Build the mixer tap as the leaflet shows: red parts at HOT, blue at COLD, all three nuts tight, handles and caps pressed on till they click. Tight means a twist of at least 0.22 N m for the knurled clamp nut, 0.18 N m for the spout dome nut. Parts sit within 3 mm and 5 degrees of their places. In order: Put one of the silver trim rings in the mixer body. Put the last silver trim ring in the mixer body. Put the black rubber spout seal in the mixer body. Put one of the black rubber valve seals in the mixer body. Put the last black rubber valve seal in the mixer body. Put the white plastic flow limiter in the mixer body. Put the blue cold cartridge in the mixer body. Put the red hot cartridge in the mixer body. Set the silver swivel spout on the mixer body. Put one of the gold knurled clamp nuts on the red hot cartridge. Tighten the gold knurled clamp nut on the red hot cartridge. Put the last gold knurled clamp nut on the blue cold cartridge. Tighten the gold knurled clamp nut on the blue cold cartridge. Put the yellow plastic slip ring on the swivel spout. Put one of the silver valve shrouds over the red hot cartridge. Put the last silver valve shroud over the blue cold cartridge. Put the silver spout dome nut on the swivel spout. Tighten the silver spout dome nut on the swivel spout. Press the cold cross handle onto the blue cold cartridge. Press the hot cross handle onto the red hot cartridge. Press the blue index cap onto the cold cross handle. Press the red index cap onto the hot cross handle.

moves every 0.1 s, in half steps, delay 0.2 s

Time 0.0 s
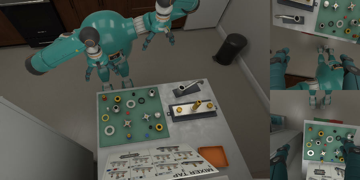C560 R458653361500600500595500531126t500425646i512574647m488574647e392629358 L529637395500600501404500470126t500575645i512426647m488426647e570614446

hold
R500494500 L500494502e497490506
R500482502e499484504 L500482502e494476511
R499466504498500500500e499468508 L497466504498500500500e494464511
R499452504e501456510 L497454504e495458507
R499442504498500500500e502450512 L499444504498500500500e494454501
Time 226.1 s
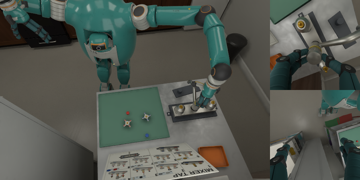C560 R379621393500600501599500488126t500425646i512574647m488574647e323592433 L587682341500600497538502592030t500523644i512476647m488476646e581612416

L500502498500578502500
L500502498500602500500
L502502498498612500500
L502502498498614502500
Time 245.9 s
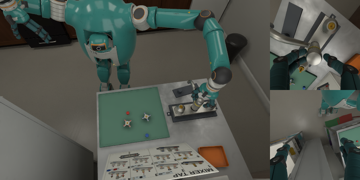C560 R379621393500600501599500488126t500425646i512574647m488574647e323592432 L587684340500600502570501429042t500530645i512471647m488471646e581616413

L500498502502382500500
L500498500500384500500
L500500502500384500500
L500500502502382500500
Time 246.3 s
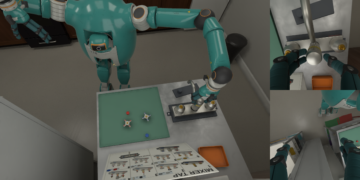C560 R379621393500600501599500488126t500425646i512574647m488574647e323592432 L587684340500600502600500508042t500530645i512471647m488471646e581615413

L500500500502382500500
L500500500500390500500
L500500500500430500500
hold
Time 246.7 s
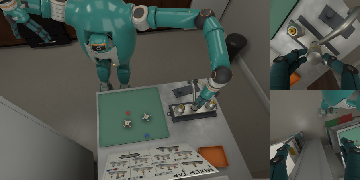C560 R379621393500600501599500488126t500425646i512574647m488574647e323592432 L587684341500600502558499581042t500530645i512471647m488471646e581615413

hold
hold
L500500500500506500500t500492500i500508500m500508500
L500500500500514500500t500497500i500502500m500502500
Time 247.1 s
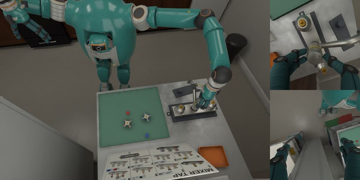C560 R379621393500600501599500488126t500425646i512574647m488574647e323592432 L587684341500600501531499595042t500530645i512471647m488471646e581615414

L500500500500532500500t500487497i500510498m500510498
L500500500500552500500t500501500i500500499m500505500
L500500500500578500500t500498500i500502500m500501500
L500500500500600500500t500486496i500511497m500509498
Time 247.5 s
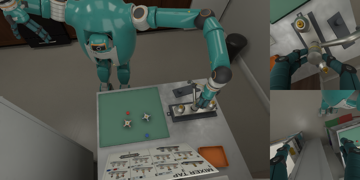C560 R379621393500600501599500488126t500425646i512574647m488574647e323592432 L587684341500600502542499591034t500526645i512474647m488476646e581615414

L500500500500612500500t500476491i500519495m500516495
L500500500498614500500t500476490i500520494m500517494
L500500500498612500500t500474489i500522493m500520493e498492498
L500500500500614500500t500472487i500524491m500522491
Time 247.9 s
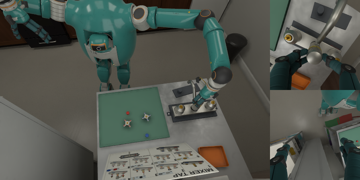C560 R379621393500600501599500488126t500425646i512574647m488574647e323592432 L587684340500600502590499543031t500524645i512475646m488477646e581616413

L500500500500614500500t500471487i500525491m500523491
L500500500500612500500
L502498500498614500500
L502500500498614500500
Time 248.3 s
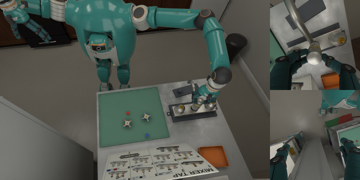C560 R379621393500600501599500488126t500425646i512574647m488574647e323592433 L586684340500600502593501462030t500524645i512475646m488478646e581615413

L502500500498614500500
L502500500498614500500
L504500501498612500500
L504498501498612500500
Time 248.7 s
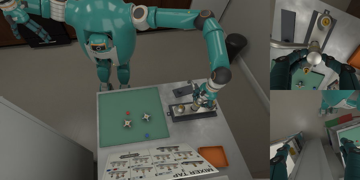C560 R379621393500600501599500488126t500425646i512574647m488574647e323592433 L586684340500600502534502406030t500523645i512475646m488477646e581616413

L504500499498614500500
L504500499498614500500
L504498499498614500500
L504500499498612500500
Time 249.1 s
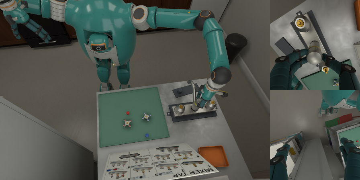C560 R379621393500600501599500488126t500425646i512574647m488574647e323592433 L586684340500600502453502412030t500524645i512475646m488477646e581616413

L504500499498612500500e500494502
L505498497498614500500
L503498496498612502500
L503498496498612502500
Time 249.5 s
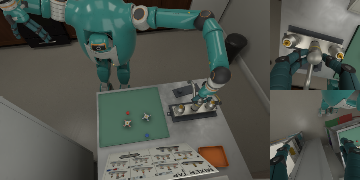C560 R379621393500600501599500488126t500425646i512574647m488574647e323592432 L586684341500600502403501476030t500524645i512476646m488478646e581616413

L503500496498614502500
L503500496498614502500
L501498496498612502500
L501498496498606500500
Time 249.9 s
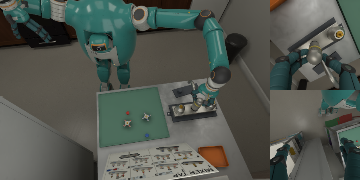C560 R379621393500600500599500488126t500425646i512574647m488574647e323592432 L586684341500600502417499556030t500524645i512476646m488478646e582616414

L501498496500568500500
hold
hold
hold
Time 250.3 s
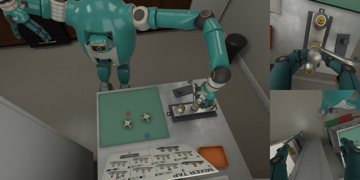C560 R379621393500600501599500488126t500425646i512574647m488574647e323592432 L587684341501600502473498596030t500524645i512476646m488478646e582617414

Lt500485494i500513496m500512496
L498498498500496500500t500499500i500501500m500501500
L498498498500490500500t500501500i500499500m500499500
L498500498500478500500t500502500i500497500m500497500
L498500498500442500500t500502500i500496500m500496500
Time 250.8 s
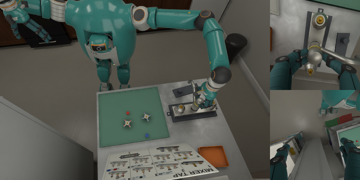C560 R379621393500600501599500488126t500425646i512574647m488574647e323592432 L587684341501600502473498596033t500526645i512475646m488477646e582617414

L498500498500406500500
L498500500500390500500i500499500e498492498
L500500500500386500500t500500499
L500498498500386500500m500499500
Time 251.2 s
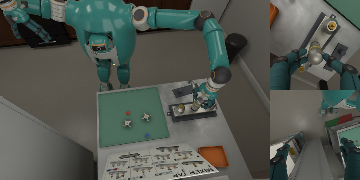C560 R379621393500600501599500488126t500425646i512574647m488574647e323592432 L586684340500600502430499571039t500529645i512472646m488474646e582617414

L500500500500386500500t500501500m500499500
L500500498500386500500
L500500498500386500500i500499500m500499500
L500502500502386500500m500499500
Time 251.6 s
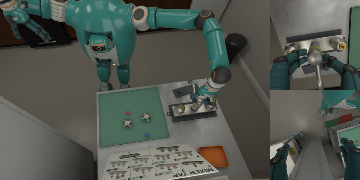C560 R379621393500600501599500488126t500425646i512574647m488574647e323592432 L586684340500600501400500496040t500529645i512472646m488473646e581616413

L500500500502386500500
L502500498500386500500m500499500
L502500498500386498500
L502500500502386500500
